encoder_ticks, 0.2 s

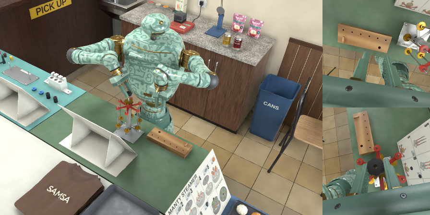R joints 105 34 -75 110 122 -83 29, 472 -10 302, 16 55 -82, 96 -28 1, 29. L joints 111 36 -79 94 152 -137 97, 506 182 293, 0 2 -100, -26 -96 -2, 28. Torso joints 279. Base. Camera 1769 511 1356, -75 -19 -63, -29 95 6
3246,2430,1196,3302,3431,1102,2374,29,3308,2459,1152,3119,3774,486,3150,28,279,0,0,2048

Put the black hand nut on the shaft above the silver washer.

3174,2470,1226,3347,3359,1183,2339,19,3308,2459,1152,3119,3775,486,3150,28,279,0,0,2048
